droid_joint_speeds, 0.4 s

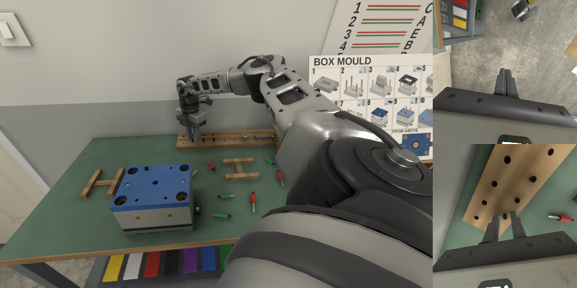R joints 99 55 -121 56 -72 73 90, 511 -488 42, 0 0 -100, -100 4 0, 24. L joints 105 67 -81 124 108 -105 105, 336 259 222, 1 0 -100, -71 70 -1, 0. Torso joints 396. Base. Head -54 36. Camera 91 -71 444, 47 -65 -59, -81 -59 0

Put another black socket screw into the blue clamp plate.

[0.00, 0.00, 0.00, 0.00, 0.00, 0.00, 0.00, 1.00, 0.00, 0.00, 0.00, 0.00, 0.00, 0.00, 0.00, 0.95, 0.000, 0.000, 0.000, 0.000, 0.00, 0.00]
